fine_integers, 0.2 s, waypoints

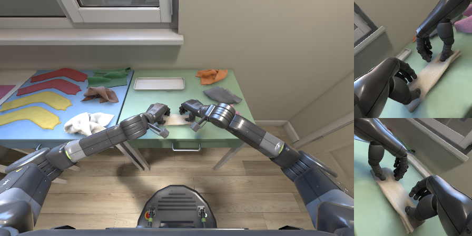R 498 -38 786, 19 26 -95, 78 54 31, 24, tips 15 28 125, 21 66 125, 3 67 125, -12 67 122, -28 69 109. L 487 58 785, 30 -19 -94, -87 36 -35, 24, tips 15 -27 124, 21 -67 125, 4 -66 125, -13 -67 122, -27 -69 109. Base. Head 0 48. Camera 128 0 1291, 58 0 -82, 0 -100 0
49777,-3847,78623,13894,27126,5030,2371,1536,2781,12477,2104,6633,12515,348,6670,12516,-1244,6727,12175,-2751,6933,10945,48714,5780,78452,-16323,24642,-4934,2442,1493,-2696,12366,2121,-6662,12536,421,-6614,12489,-1255,-6709,12183,-2748,-6882,10949,0,0,0,11,8368

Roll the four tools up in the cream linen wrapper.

50004,-3836,78515,13880,27115,5055,2475,1493,2689,12512,2102,6702,12548,344,6689,12523,-1247,6720,12178,-2736,6920,10943,48975,5785,78366,-16321,24642,-4942,2472,1491,-2648,12356,2120,-6656,12537,417,-6605,12445,-1258,-6662,12186,-2739,-6866,10948,4,4,1,30,8374
